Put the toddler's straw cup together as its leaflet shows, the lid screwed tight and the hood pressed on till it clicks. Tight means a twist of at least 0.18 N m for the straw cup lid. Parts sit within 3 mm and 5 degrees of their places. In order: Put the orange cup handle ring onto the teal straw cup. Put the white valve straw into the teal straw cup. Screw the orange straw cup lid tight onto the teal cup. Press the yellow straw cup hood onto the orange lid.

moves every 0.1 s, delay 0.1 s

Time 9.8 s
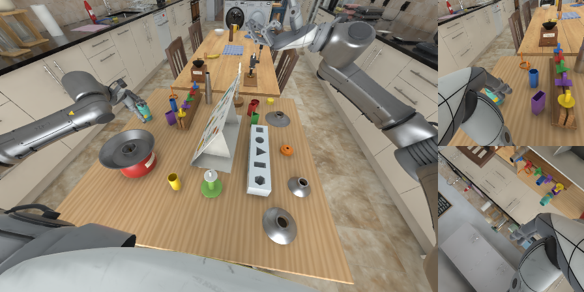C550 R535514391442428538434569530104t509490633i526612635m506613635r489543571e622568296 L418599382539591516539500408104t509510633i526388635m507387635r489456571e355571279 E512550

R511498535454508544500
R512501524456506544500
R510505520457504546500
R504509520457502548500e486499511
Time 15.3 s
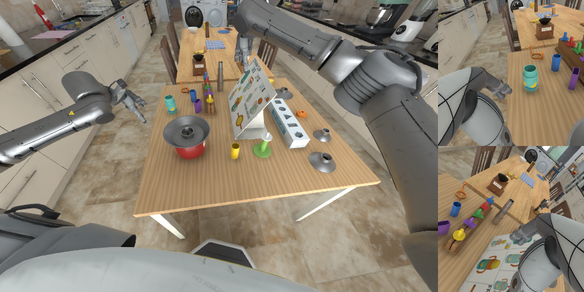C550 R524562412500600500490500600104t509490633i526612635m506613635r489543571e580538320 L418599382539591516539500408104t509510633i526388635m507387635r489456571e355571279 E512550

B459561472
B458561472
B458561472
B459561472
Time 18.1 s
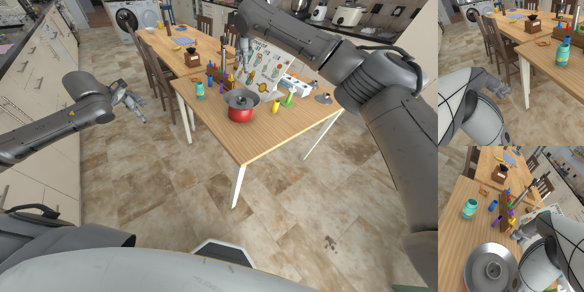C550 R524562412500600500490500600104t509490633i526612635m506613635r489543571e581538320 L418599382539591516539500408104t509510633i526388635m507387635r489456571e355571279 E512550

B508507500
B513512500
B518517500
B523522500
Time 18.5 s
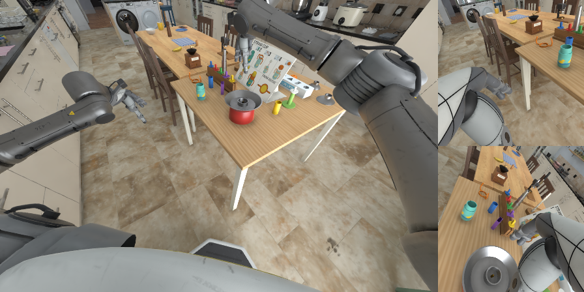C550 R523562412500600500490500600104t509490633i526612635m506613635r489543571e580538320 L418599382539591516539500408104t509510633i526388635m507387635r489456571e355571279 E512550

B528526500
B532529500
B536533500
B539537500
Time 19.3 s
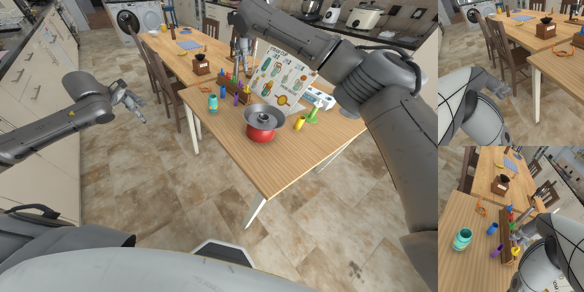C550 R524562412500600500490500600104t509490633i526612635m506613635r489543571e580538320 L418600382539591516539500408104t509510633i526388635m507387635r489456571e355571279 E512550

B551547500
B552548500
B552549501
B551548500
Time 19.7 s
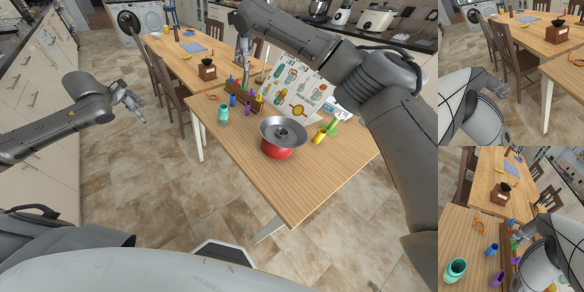C550 R524562412500600500490500600104t509490633i526612635m506613635r489543571e580538319 L418599382539591516539500408104t509510633i526388635m507387635r489456571e355571279 E512550

B551547500
B549546500
B547545500
B545542500
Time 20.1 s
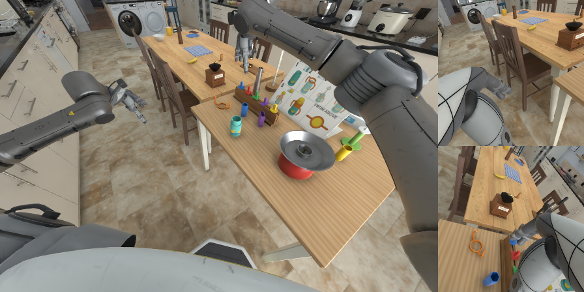C550 R524562412500600500490500600104t509490633i526612635m506613635r489543571e581538319 L418599381539591516539500408104t509510633i526388635m507387635r489456571e355571278 E512550

B542539500
B539536500
B535533500
B531529500
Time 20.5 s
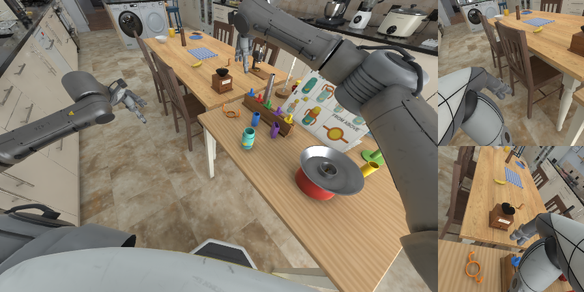C550 R524562411500600500490500600104t509490633i526612635m506613635r489543571e581538319 L418599381539591516539500408104t509510633i526388635m507387635r489456571e355571278 E512550

B527525500
B522520500
B517516500
B512511500
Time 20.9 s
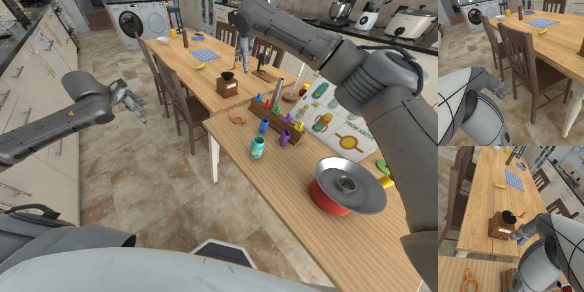C550 R524562411500600500490500600104t509490633i526612635m506613635r489543571e581538319 L418600381539591516539500408104t509510633i526388635m507387635r489456571e355571278 E512550

B507507500
hold
hold
hold
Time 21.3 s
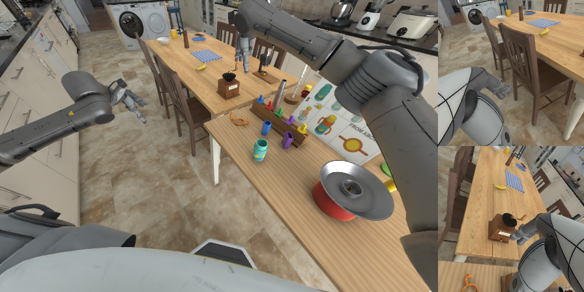C550 R524562411500600500490500600104t509490633i526612635m506613635r489543571e581538319 L418599381539591516539500408104t509510633i526388635m507387635r489456571e355571278 E512550

hold
hold
hold
hold
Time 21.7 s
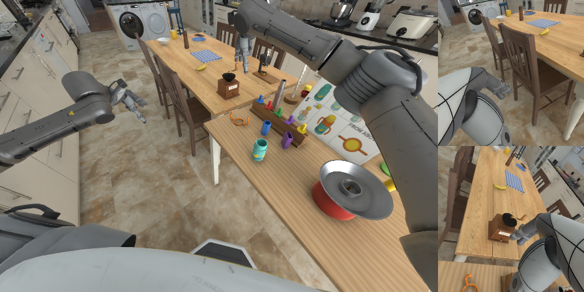C550 R524562412500600500490500600104t509490633i526612635m506613635r489543571e581538319 L418599382539591516539500408104t509510633i526388635m506387635r489456571e355571279 E512550

hold
hold
hold
R501506499t501505501i500497501m500497500
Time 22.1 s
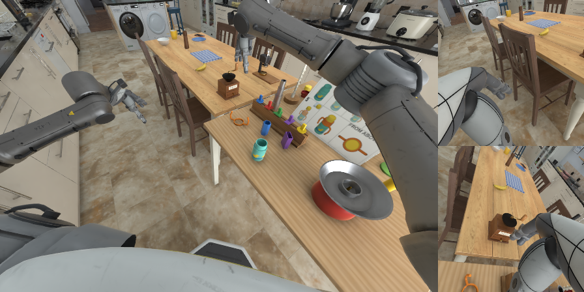C550 R524562412500600500490500600104t509490633i526612635m506613635r489543571e581538320 L418599382539591516539500408104t509510633i526388635m507387635r489456571e355571279 E512550

R502515500t501508501i500493501m500494500
R504526502t502510500i500490500m500491500
R505537504t502510500i500490499m500490500
R505544505t501508500i500491499m500489500
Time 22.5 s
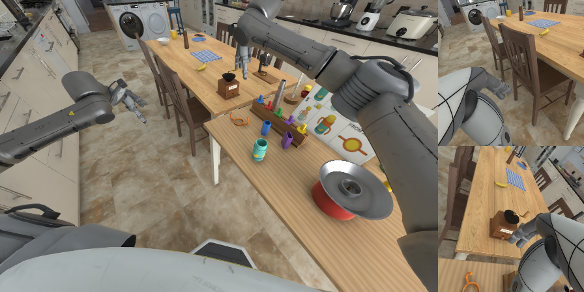C550 R525574413500600500490500600084t511502634i526601635m506603635r489543571e582545320 L418599382539591516539500408104t509510633i526388635m507387635r489456571e355571279 E512550

R506547505500501500500t501503500i500497500m500495500
R506547505i500499500m501500500e498526499
R505548505t500506500i500496500m500498500r500500499e497524499
R506548505t500501500i500498500m500498500r501500500
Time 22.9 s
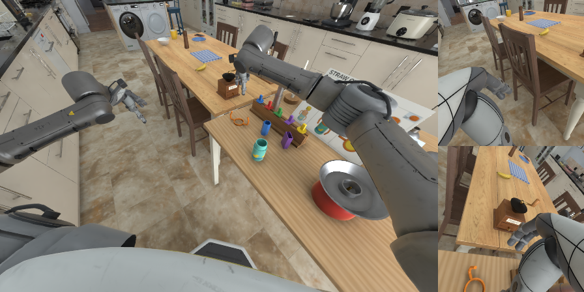C550 R527595416500600499491501600074t511506634i526596635m507598635r489543571e582557319 L418599382539591516539500408104t509510633i526388635m506387635r489456571e355571279 E512550

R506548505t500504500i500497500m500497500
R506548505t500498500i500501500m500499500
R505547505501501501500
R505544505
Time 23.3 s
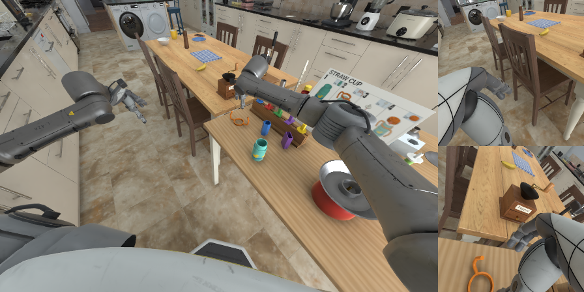C550 R529617419500600499492501600072t511507634i526595635m507595635r490543571e579568318 L418599382539591516539500408104t509510633i526388635m507387635r489456571e355571279 E512550

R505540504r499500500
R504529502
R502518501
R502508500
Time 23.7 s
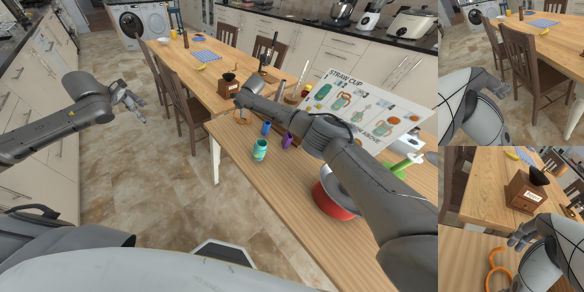C550 R530631421500600500492500600072t511507634i526595635m507595635r489543571e575575317 L418599381539591516539500408104t509510633i526388635m507387635r489456571e355571279 E512550

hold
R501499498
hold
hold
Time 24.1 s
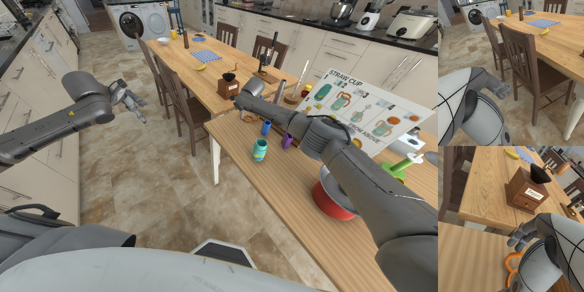C550 R531632421500600500492500600072t511507634i526595635m507595635r489543571e575576317 L418599382539591516539500408104t509510633i526388635m507387635r489456571e355571279 E512550

R507498500500498500500e500495502
R515497502500496499500
R525496503500493500500
R530497504500490500500
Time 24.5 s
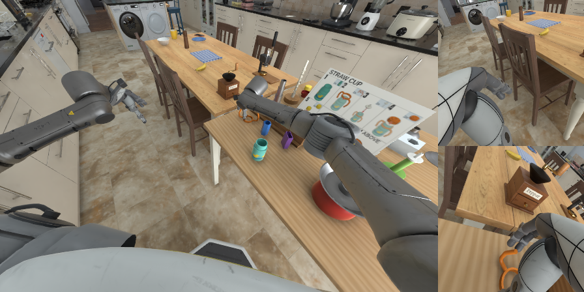C550 R537631422500600500486500599072t511507634i526595635m507595635r489543571e579574317 L418599382539591516539500408104t509510633i526388635m506387635r489456571e355571279 E512550

R526498503500491500500
R518497502500494500500
R509498500
hold
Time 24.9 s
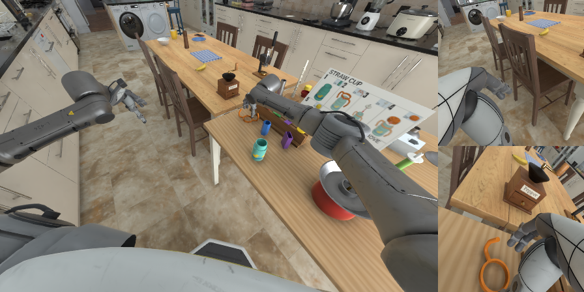C550 R544630424501600500476500597072t511507634i526595635m507595635r489543571e582572316 L418599382539591516539500408104t509510633i526388635m507387635r489456571e355571279 E512550

hold
R501498498
R501499498
R501502498
R501505498
R501510498
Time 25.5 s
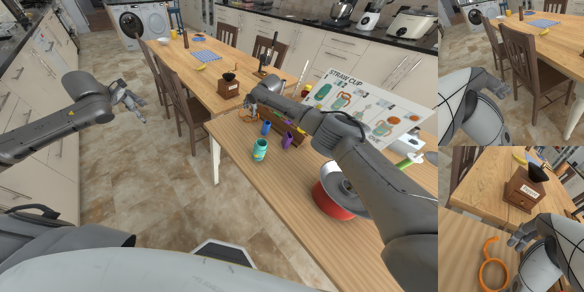C550 R545631424501600500476500597072t511507634i526595635m507595635r489543571e581573316 L418599382539591516539500408104t509510633i526388635m507387635r489456571e355571279 E512550

R500514498501500501500
R500515498
R501515498t500501500i500498500m500498500
R501514498t501504500i500494500m500495500
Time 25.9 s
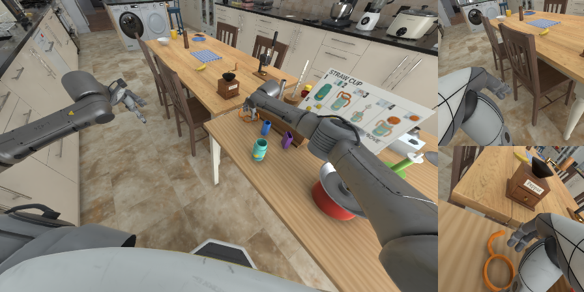C550 R545638424500600500476500597072t511507634i526595635m507595635r489543571e579577316 L418599382539591516539500408104t509510633i526388635m507387635r489456571e355571279 E512550

R500511498m500495500
R500507498t501504500i500495500m500495500
R500504498t501504500i500495500m500495500
Rt501504500i500495500m500495500
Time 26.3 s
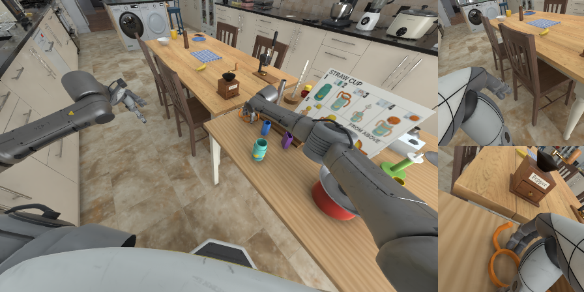C550 R545643424500600500476500597061t512511634i526588635m507589635r489543571e577579315 L418599382539591516539500408104t509510633i526388635m506387635r489456571e355571279 E512550

R501500498t501504500i500495500m500495500
Rt500499500i499500500m500495500
Ri500501500m500499500
Rt500506500i500497500m500498500r500500499
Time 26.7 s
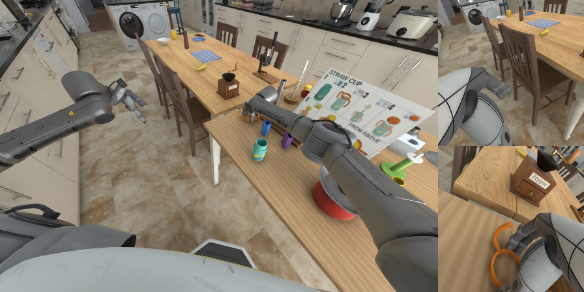C550 R545643424500600501476499597058t512511634i525586635m507585635r489543571e577579316 L418599382539591516539500408104t509510633i526388635m507387635r489456571e355571279 E512550

Rt501513499i500494499m500496499r500500497
Rt501517498i499493499m500494498
Rt501516498r500500497
R501499498t501516498i499492499m500493499r500500497 Lt501496501i500502501m500502500
R501496498t501516498r500500497 L505497498502501499500t501493501i500506501m500505500
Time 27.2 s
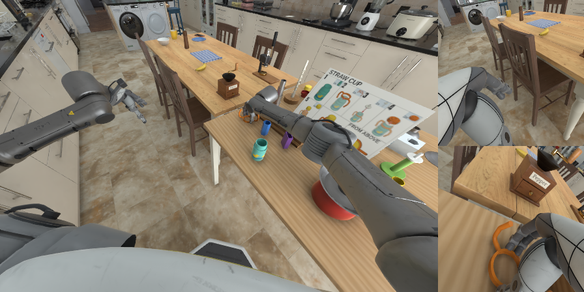C550 R545643424500600500476500597055t513514634i525584635m507585635r489543568e577579316 L418599382539591516539500408104t509510633i526388635m507387635r489456571e355571279 E512550

R501491498t501515498r500501497 L510494497505503498500t501491500i500509500m500508500
R500480497t501515499r500501497 L517491495508506497500t502490500i500508499m500510500
R500470496499501502500t501515499r500501497e509484503 L524488493511508496500t502491500i500505498m500511500
R500465492497502505500t501515498r500501497 L528487493513509496500t501496500m500505500
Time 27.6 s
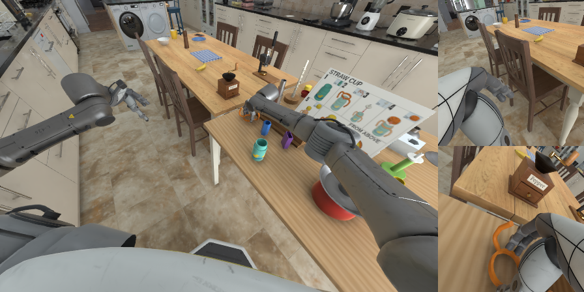C550 R544637424499600500477499597054t513514634i526584635m507585635r489544563e581575316 L424597381543588522533507406083t511498634i526399636m506398635r489456571e355576276 E512550

R499464487496502509500t501516498 L530486493514510495500t500497500i500504500m500505500
R498465483494503512500t501516498r500501498 L530486493515510494500t500497500i500503500m500502500
R498468480493505515500t501515498r500501499 L530486493515510494500t501487500i500507501m500506500r500500498
R498469479492505516500t501515498 L530487493515510495500t500499500i500502500m500501500r500501500
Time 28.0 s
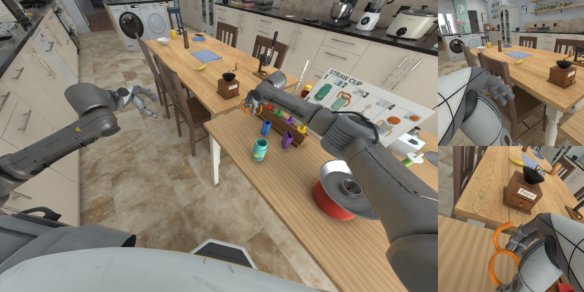C550 R543622418485599494481503598054t513514634i526584635m507585635r489546560e593571314 L437590379553578533520526405073t512493634i526403635m506404635r489456571e359588275 E512550

R498471478492505516500t501515498r500501500 L530487494514510495500
R497471478492505517500t500515498 L530487494514511494500t499506500r500500501
R497471478492505517500t500515498e519496492 L531487494514511494500
R497471478491504517500t500515498 L531486494515510494500
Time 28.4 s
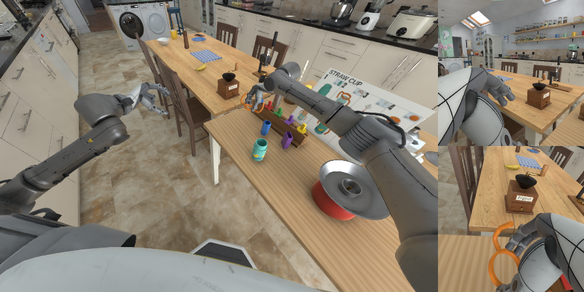C550 R540609409461591486488509599054t513514634i526584635m507585635r489547560e603570309 L450584377564566539508545411071t512492634i526405635m506405635r489457571e365599275 E512550

R497471478491504517500t500515498 L530486494515510494500
R497472478492505517500t500515498 L530487494514511494500
R498472478492505516500t500515498 L530487495514511494500
R497472478492505516500t500515498 L530487495514510494500
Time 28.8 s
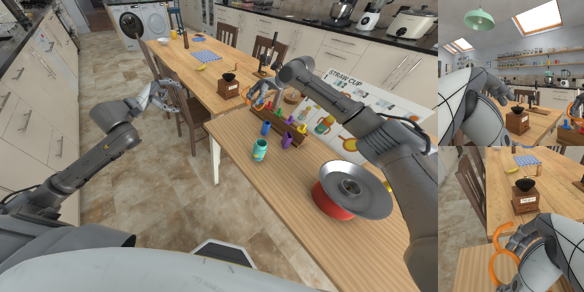C550 R538597400439577480492518598054t513514634i526584635m507585635r489547560e611571304 L464578375576551540499563422072t511493634i526405635m506405635r489457571e373610278 E512550

R496472478492505517500t500515498 L530487494514510494500
R497472477492504517500t500515498 L529487495515510494500
R497472477492504517500t500515498 L530487495514510495500
R497473478492505517500t500515498 L530486495514510495500
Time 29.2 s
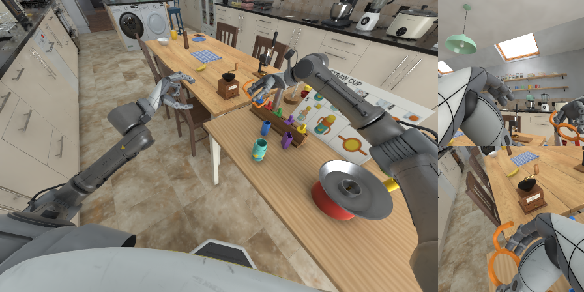C550 R536584390421558478493527596054t513514634i526584635m507585635r489547560e618573299 L477572373585536538494579439072t511493634i526405635m506405635r489457571e381616283 E512550

R496473478492505517500t500515499e513506487 L530487495514510495500
R496473477492504517500t500515499 L530487495514510494500
R495472477492504517500t500515498 L530486495514511494500
R495472477492505516500t500516498 L530487496514511495500
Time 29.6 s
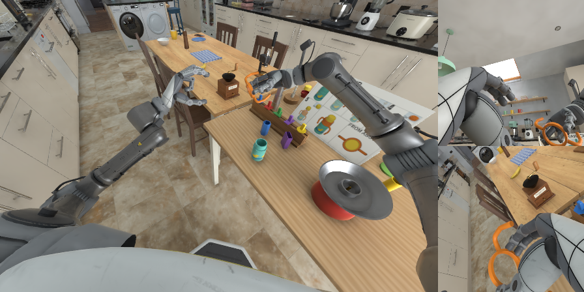C550 R533571381408534480493537593054t513514634i526584635m507585635r489547560e624576292 L491566371593521530493591458072t511493634i526405635m506405635r489457571e388617292 E512550

R495474477493505516500t500516498 L529487496514510495500
R496475479493504516500t500515498 L529486496514510495500
R496476480494503514500t500515498 L530486496514510495500
R496482485495502511500t500515498 L529487496513510495500
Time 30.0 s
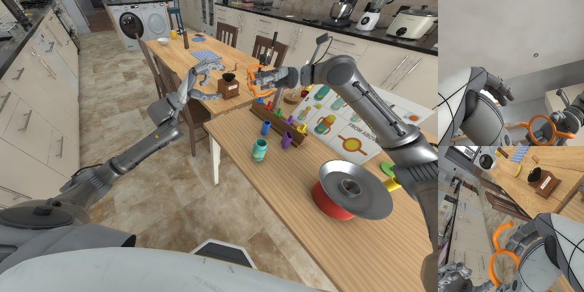C550 R530559372402509484490545589054t513514634i526584635m507585635r489547560e627580287 L504559369598508519495598480072t511493634i526405635m506405635r489457571e396613305 E512550

R497488490497502507500t500515498 L526488496512509496500
R499495494499501504500t500515498 L519491497509507497500e519493521
R500498497t500515498 L512494498506504498500e514496513
Rt500515498 L506497498503502499500
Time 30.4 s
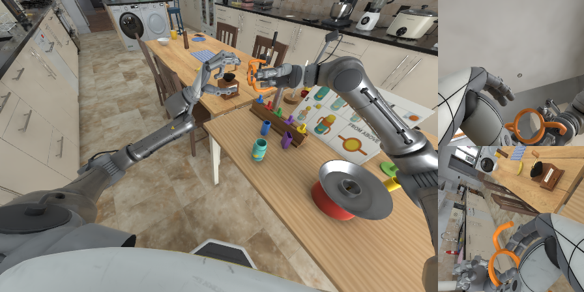C550 R530554368401500487488547587054t513514634i526584635m507585635r489547560e628582285 L514555367600500508500600496072t511493634i526405635m506405635r489457571e403610313 E512550

Rt500515498 L501498498
Rt500515498
Rt500515498
Rt500515498
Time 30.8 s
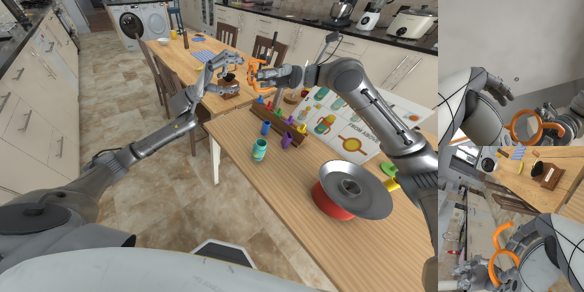C550 R529554368401500487488547588054t513514634i526584635m507585635r489547560e628582285 L515555367600500507500600498072t511493634i526405635m506405635r489457571e404610314 E512550

Rt500515498
R499499499t500515498
R498499499t500515498
Rt500515498
Rt500515498
R500499499t500515498 L500499499
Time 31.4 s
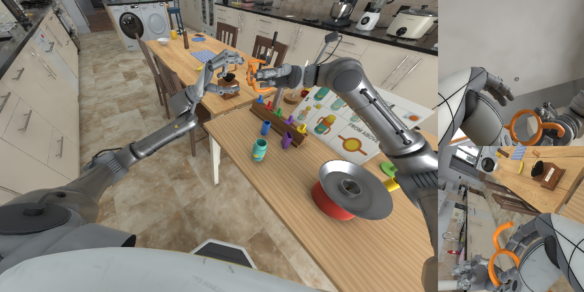C550 R529554368401500487488547588054t513514634i526584635m507585635r489547560e628582285 L515555367600500507500600498072t511493634i526405635m506405635r489457571e404610314 E512550

Rt500515498
Rt499515498 B497498500
Rt499515498 B489492499
Rt499515498 B477483498
R502497494500500500500t499515498 B466475497
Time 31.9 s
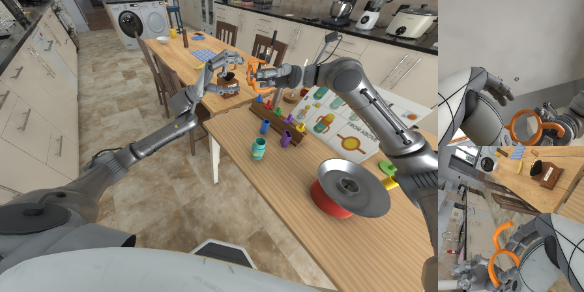C551 R529555368401500486488547587054t513514634i526584635m507585635r489547560e629581283 L515555366600500507501600497072t511493634i526405635m506405635r489457571e405610311 E512550

Rt499515498 B459470497
R502498497t499515498 B455467497
Rt499515498 B454467497
Rt499515498 B458469496
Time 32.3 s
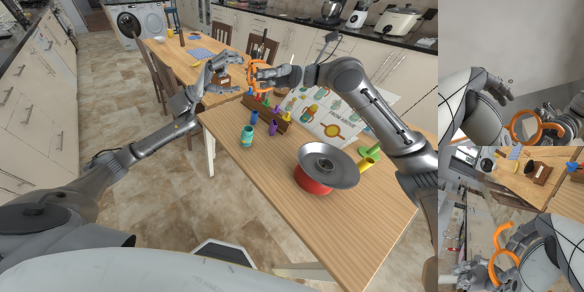C550 R529554368401500486488547587054t513514634i526584635m507585635r489547560e628582286 L515554367600500507500600498072t511493634i526405635m506405635r489457571e403610314 E512550

Rt499515498 B464474497
Rt499515498 B474481498
Rt499515498 B486490499
Rt499515498
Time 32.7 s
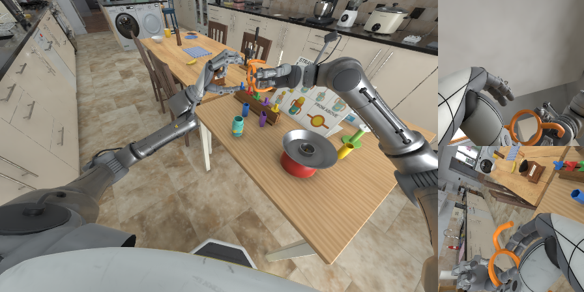C550 R529554369401499487488547587054t513514634i526584635m507585635r489547560e627582287 L515554368600500507500600498072t511493634i526405635m506405635r489457571e403610316 E512550

Rt499515498
Rt499515498
Rt499515498
Rt499515498
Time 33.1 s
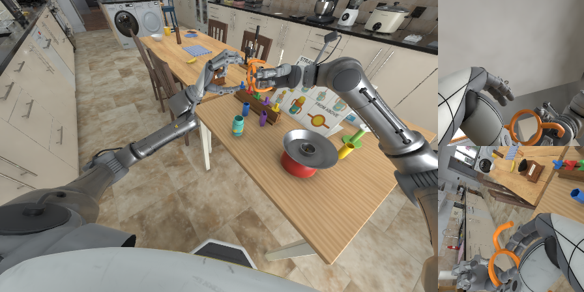C550 R529554368401500487488547587054t513514634i526584635m507585635r489547560e628581285 L515555367600500507500600498072t511493634i526405635m506405635r489457571e404610313 E512550

Rt499515498
Rt499515498
Rt499515498
Rt499515498
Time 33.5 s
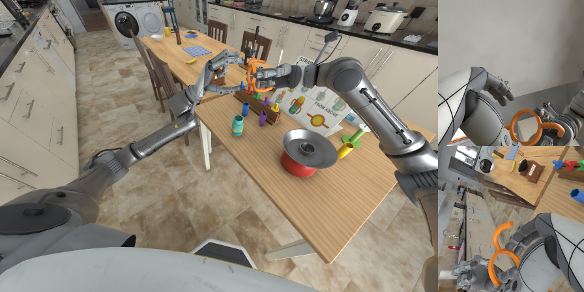C550 R529554369401500487488547587054t513514634i526584635m507585635r489547560e628582285 L515555367600500507500600498072t511493634i526405635m506405635r489457571e404610314 E512550

Rt499515498
Rt499515498 L501499498
Rt499515498 L504499499
Rt499515498 L509499499501500501500
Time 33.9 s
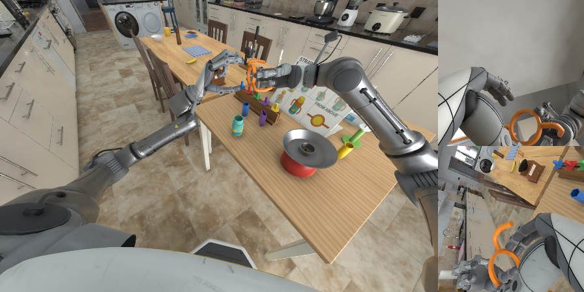C550 R529554368401500487488547587054t513514634i526584635m507585635r489547560e628582285 L516555367600500507500600498072t511493634i526405635m506405635r489457571e404610314 E512550

Rt499515498 L513499499502500502500
Rt499515498 L515499499t500497500i500504500m500503500
Rt499515498 L515499499t501496500i500506500m500505500
Rt499515498 L513499499i500506500m500505500
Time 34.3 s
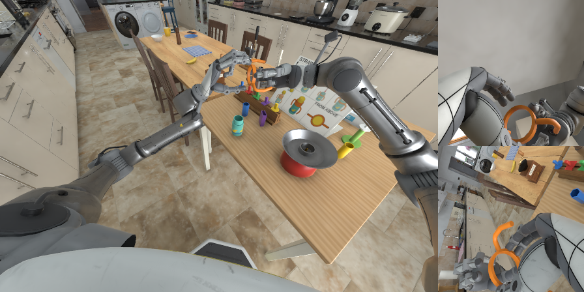C550 R529554368401500487488547587054t513514634i526584635m507585635r489547560e628582285 L522555367600501507499600499066t512491634i526409635m506408635r489457571e409610317 E512550

Rt499515498 L509499499t501496500i500505500m500505500
Rt499515498 L504499499t501496500i500505500m500505500
Rt499515498 Lt501496500i500505500m500505500
Rt499515498 L500499499t501496500i500501500m500505500
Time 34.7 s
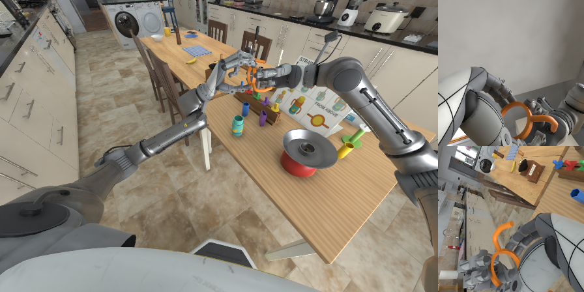C550 R529554368401500487488547587054t513514634i526584635m507585635r489547560e628582285 L525554367600501507499600499056t512487634i526414635m506414636r489457571e411610317 E512550

Rt499515498 Lt500497500i500501500m500501500
Rt499515498 Lt500491499i500504500m500503499r500500498
Rt498515498 Lt501486498i499507499m500506498r500500497
Rt498515498 Lt501486498r500500497
Rt498515498 Lt501485498i499509499m500508498r500500497
Rt498515498 Lt501485499m500508499r500500497
